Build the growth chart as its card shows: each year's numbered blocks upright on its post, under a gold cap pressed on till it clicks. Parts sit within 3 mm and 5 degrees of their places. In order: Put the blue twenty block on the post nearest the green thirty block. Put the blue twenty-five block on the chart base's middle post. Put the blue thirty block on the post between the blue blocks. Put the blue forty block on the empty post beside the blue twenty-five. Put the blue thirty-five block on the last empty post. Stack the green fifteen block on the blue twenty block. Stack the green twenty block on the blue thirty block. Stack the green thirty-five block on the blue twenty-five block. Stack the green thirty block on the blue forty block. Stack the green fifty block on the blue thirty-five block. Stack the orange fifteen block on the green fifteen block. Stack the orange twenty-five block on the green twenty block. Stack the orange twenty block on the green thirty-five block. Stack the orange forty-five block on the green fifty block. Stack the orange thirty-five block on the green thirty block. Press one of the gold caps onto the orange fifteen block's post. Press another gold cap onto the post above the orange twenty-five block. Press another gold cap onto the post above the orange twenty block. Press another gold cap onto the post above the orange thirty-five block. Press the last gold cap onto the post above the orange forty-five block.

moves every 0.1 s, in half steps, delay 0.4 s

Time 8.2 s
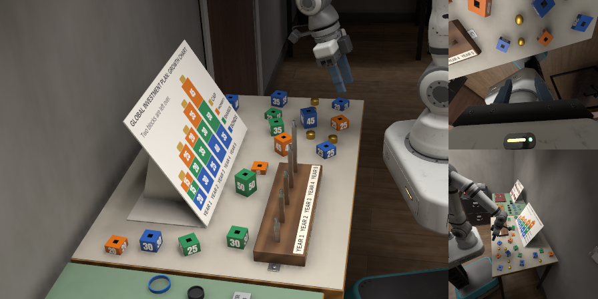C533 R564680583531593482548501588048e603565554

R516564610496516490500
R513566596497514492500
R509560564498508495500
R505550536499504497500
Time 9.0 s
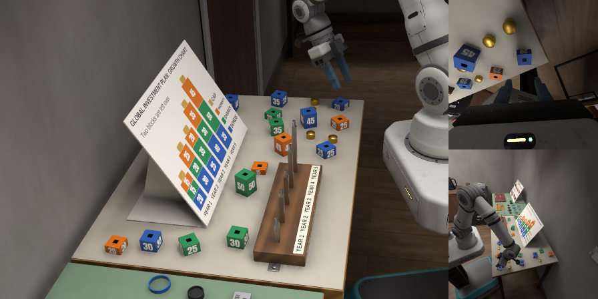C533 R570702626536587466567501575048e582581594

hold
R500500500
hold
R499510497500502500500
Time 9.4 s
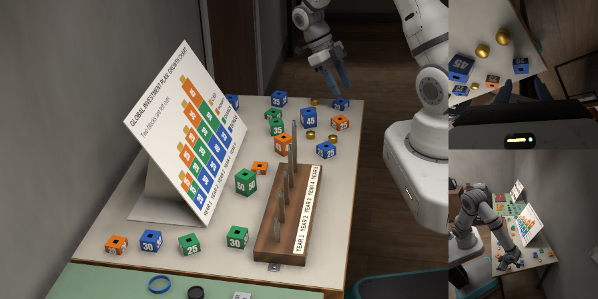C533 R570707628537587466567501574048e581585598

R495526496502504501500
R495540496
R496544498
R500536500
R500524500
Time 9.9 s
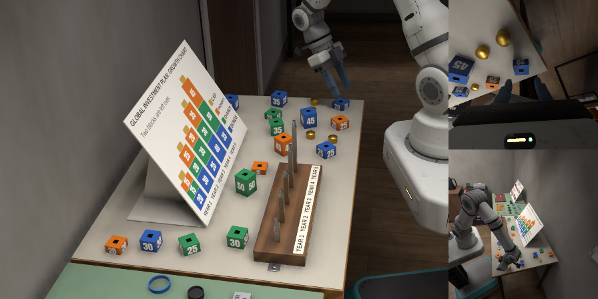C533 R570708627537587466567501574048e580585599

R500512500
hold
hold
R500500500500500500460
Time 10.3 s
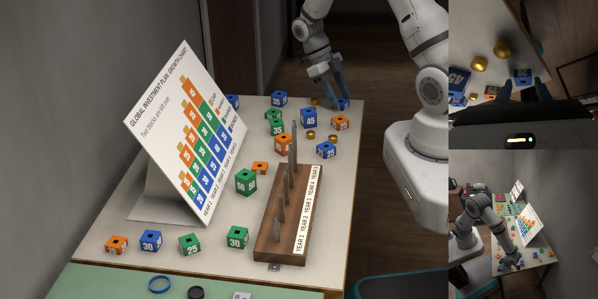C533 R569716627536587466568500573048e577589602

R500500500500500500460
R500500500500500500460
R500500500500500500460
R500500500500500500464
hold
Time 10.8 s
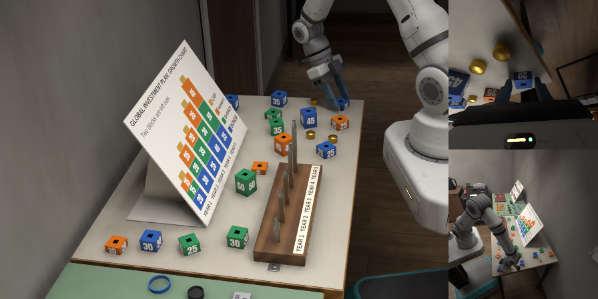C533 R569717627536587466568500573048e577589603

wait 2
R501480498
R498454495
R493420480
R484400459500496500500
R475394434500494500500
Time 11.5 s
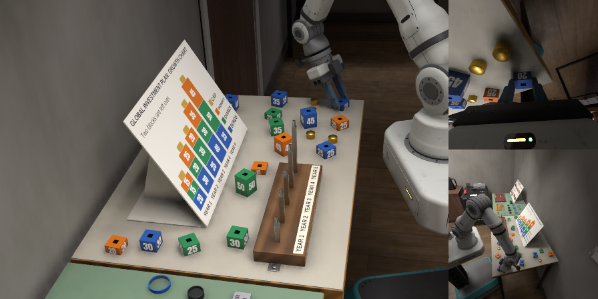C533 R569717627536587466568500573035e577590603

R466400413498492499500
R462414396498490499500
R457426388498490499500
R454436380498488499500
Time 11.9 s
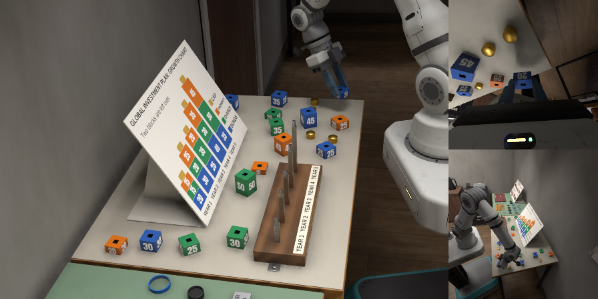C533 R568703623536587467567500574035e581581594

R453444377498488499500
R452454375498488499500
R450460374497490501500
R449466371497490501500
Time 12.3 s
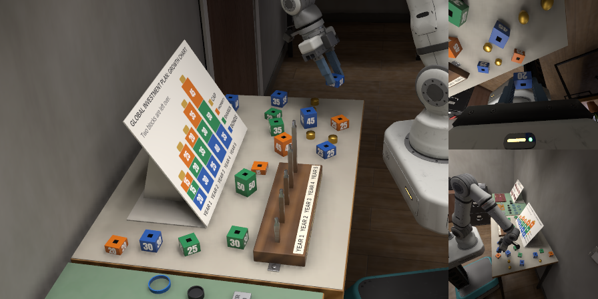C533 R561686604538587470562500578035e586571574

R449470369497488501500
R449476369498488499500
R448480369498488499500
R446486368498488499500
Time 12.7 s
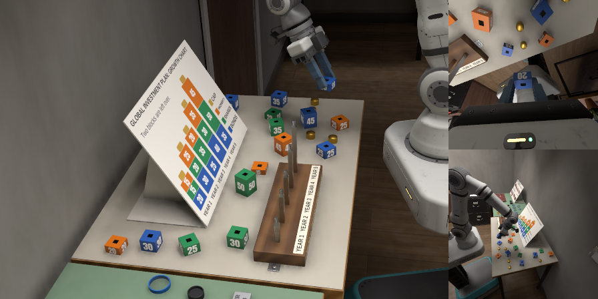C533 R551676579541587474555499583035e591567560

R447490366497488501500
R447496366497490501500
R447500366497490501500
R447506366498488499500
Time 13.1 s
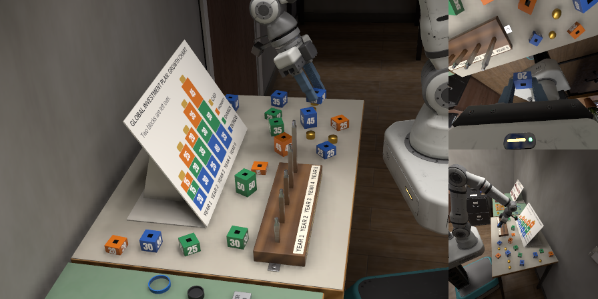C533 R542670554543587477548499588035e590567552

R447512366498488499500
R446522368498488499500
R447532370497488501500
R450548374497488501500
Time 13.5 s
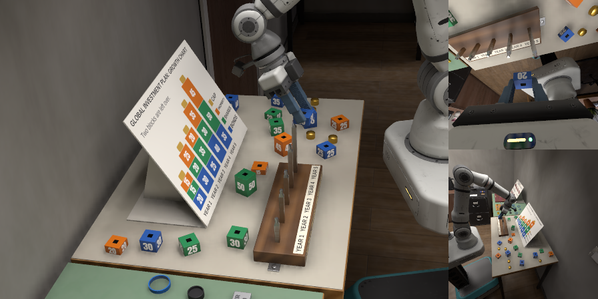C533 R532669527545587481540500592035e583569545

R452562383497490501500
R463576410499492502500
R473580439499496502500
R487566469
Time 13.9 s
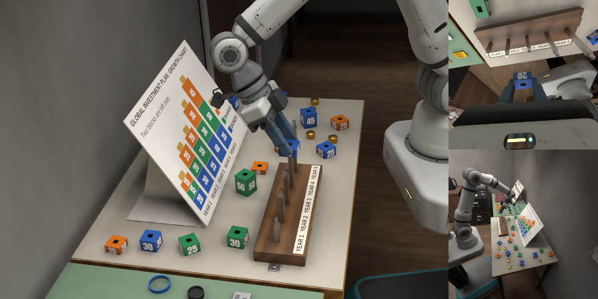C533 R521672502547587485532500595035e570575534

R494546487
R499526497500500500500
R499514502
hold
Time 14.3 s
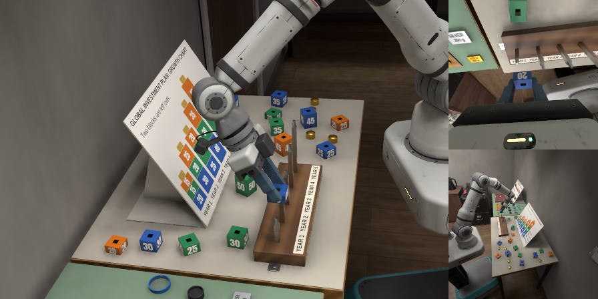C533 R514685483548587487526500597035e557585522

hold
R500500500
hold
hold
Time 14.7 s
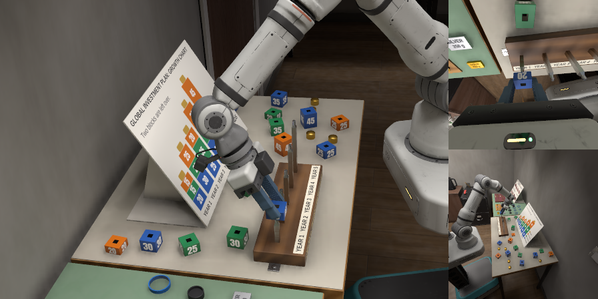C533 R513692481548587487526500597035e554588520

R500504500
R503510499500498500500
R503514499
R500516500
R500522500
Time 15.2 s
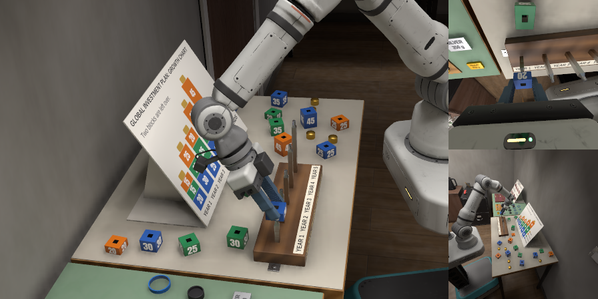C533 R513692481548587487526500597035e554588520

R500530500
R500542500
R500550500
R500548500
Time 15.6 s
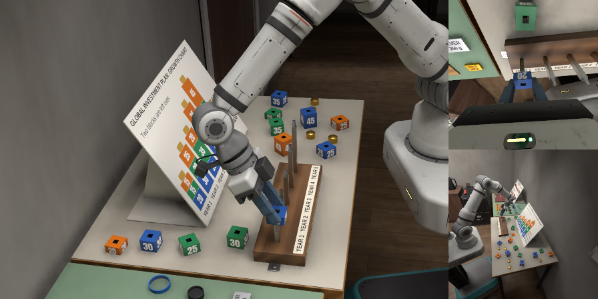C533 R513695481548587487525500597035e553589519

R500538500
R500524500
R502516501500500500514
R500506500500500500511
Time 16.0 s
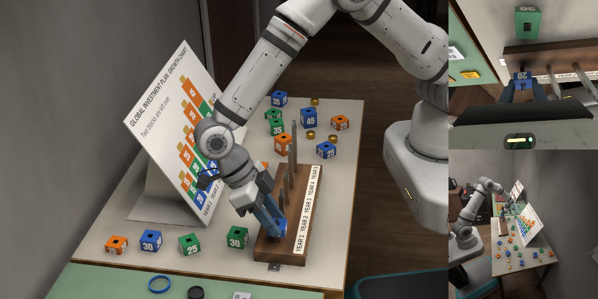C533 R513704481548587487525500597035e550593518

hold
hold
hold
hold
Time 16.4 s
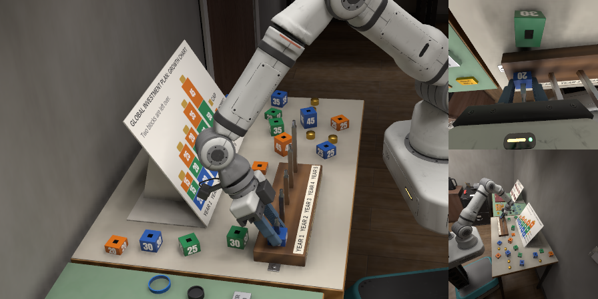C533 R513709481548587487525500597035e547595517

hold
hold
hold
hold
R500480500
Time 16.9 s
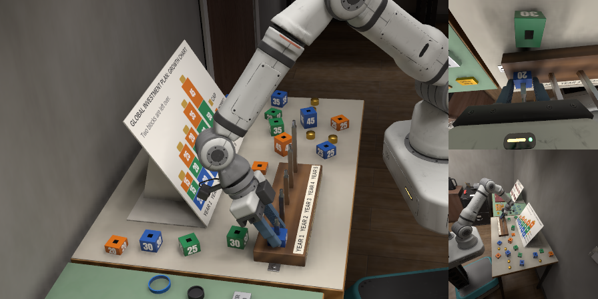C533 R513709481548587487525500597045e547595517

R500456500
R500420500
R503394503
R508378518500506500500
R518380540500510500500
R530394569498518499500
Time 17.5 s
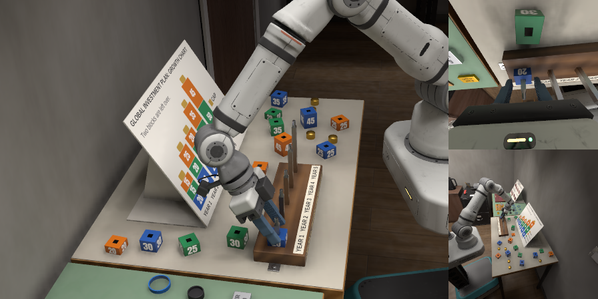C533 R513705481548587487525500597046e549594518

R540410587498522499500
R548432606501528498500
R551448614501530498500
R552466621501532498500
